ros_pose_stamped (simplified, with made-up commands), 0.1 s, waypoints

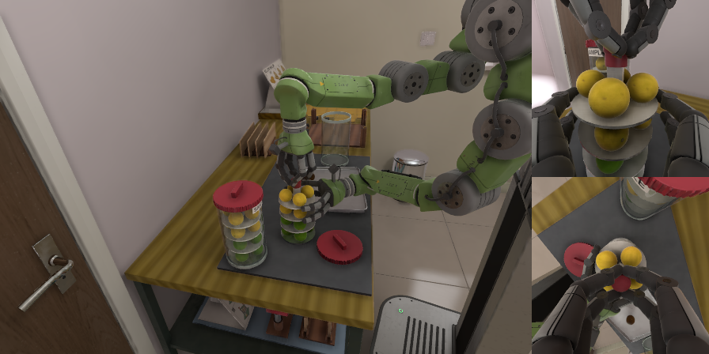R 479 204 207, 0 0 -100, 97 -25 0, 0, tips 20 -3 145, 18 10 144, -18 7 144, -18 -7 144. L 484 200 128, 69 72 -3, 72 -69 0, 100, tips 19 51 147, 18 -65 145, -18 -71 147, -18 71 147. Base. Camera 184 861 632, 45 -74 -50, -88 -47 -8
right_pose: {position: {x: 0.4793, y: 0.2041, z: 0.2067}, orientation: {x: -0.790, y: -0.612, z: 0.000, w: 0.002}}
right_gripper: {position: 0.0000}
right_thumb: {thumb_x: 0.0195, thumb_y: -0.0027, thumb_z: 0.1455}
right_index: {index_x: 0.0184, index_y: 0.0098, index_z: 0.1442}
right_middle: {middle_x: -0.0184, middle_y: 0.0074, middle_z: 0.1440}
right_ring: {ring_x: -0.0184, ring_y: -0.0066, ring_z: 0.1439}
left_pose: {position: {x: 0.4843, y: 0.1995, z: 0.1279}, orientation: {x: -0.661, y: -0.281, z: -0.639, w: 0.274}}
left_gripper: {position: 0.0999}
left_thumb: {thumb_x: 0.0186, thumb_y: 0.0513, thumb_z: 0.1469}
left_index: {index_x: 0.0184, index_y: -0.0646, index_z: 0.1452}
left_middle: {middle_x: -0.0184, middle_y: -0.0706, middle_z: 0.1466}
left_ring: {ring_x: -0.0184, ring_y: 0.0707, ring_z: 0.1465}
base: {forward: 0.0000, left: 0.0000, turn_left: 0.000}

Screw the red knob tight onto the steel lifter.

right_pose: {position: {x: 0.4819, y: 0.2033, z: 0.2048}, orientation: {x: -0.909, y: -0.417, z: 0.002, w: 0.001}}
right_thumb: {thumb_x: 0.0177, thumb_y: 0.0124, thumb_z: 0.1371}
right_index: {index_x: 0.0184, index_y: -0.0062, index_z: 0.1362}
right_middle: {middle_x: -0.0174, middle_y: -0.0047, middle_z: 0.1387}
right_ring: {ring_x: -0.0184, ring_y: 0.0059, ring_z: 0.1384}
left_pose: {position: {x: 0.4844, y: 0.2007, z: 0.1268}, orientation: {x: -0.662, y: -0.281, z: -0.638, w: 0.274}}
left_gripper: {position: 0.0851}
left_thumb: {thumb_x: 0.0184, thumb_y: 0.0349, thumb_z: 0.1461}
left_index: {index_x: 0.0184, index_y: -0.0424, index_z: 0.1483}
left_middle: {middle_x: -0.0184, middle_y: -0.0701, middle_z: 0.1466}
left_ring: {ring_x: -0.0184, ring_y: 0.0701, ring_z: 0.1466}
